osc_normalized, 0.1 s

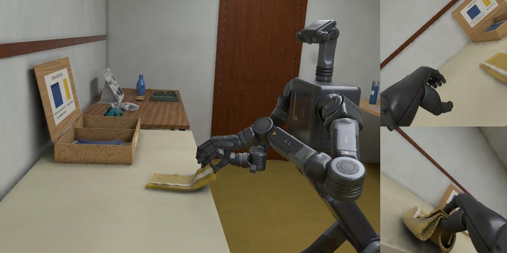R 433 -44 905, 80 -8 -60, 59 -6 80, 3, tips 17 34 126, 22 52 126, 9 53 126, -13 48 122, -27 49 109. L 452 218 1012, 41 -7 -91, -89 16 -42, 50, tips 15 -14 125, 21 -79 125, 4 -79 125, -12 -80 121, -27 -82 109. Base. Camera 622 1458 1447, -8 -97 -24, -100 7 5

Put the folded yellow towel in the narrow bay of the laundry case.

[0.031, -0.007, 0.051, 0.002, 0.011, -0.001, 1.00, 0.000, 0.000, 0.000, 0.000, 0.000, 0.000, 0.000, 0.000, 0.000, 0.000, 0.000, 0.000, 0.000, 0.000, 0.000, 0.000, 0.000, 0.000, 0.000, 0.000, 0.000, -0.04, 0.000, 0.000, 0.000, 0.000, 0.000, 0.000, 0.000, 0.000, 0.000, 0.000, 0.000, 0.000, 0.000, 0.000, 0.000, 0.000, 0.000, 0.000]
